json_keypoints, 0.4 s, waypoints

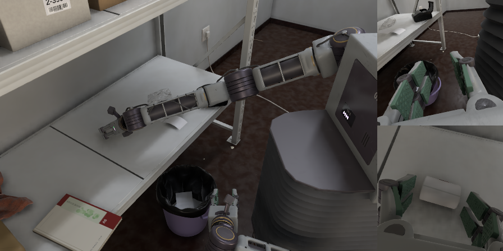R 855 -410 480, 51 -57 -64, -75 -66 -2, 89. L 436 -3 513, -20 -90 -38, -98 16 13, 47. Camera 580 620 1357, -3 -76 -65, -100 5 0
{"right": {"points": [793.3, -341.9, 557.1, 895.8, -374.1, 480.8, 813.9, -445.9, 478.9]}, "left": {"points": [460.0, 105.7, 559.4, 403.7, 2.7, 517.7, 468.8, -7.8, 508.9]}}

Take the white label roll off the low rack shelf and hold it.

{"right": {"points": [794.5, -342.6, 556.2, 883.1, -387.3, 479.5, 827.9, -434.9, 478.2]}, "left": {"points": [459.9, 105.8, 559.2, 403.6, 2.8, 517.6, 468.7, -7.6, 508.7]}}
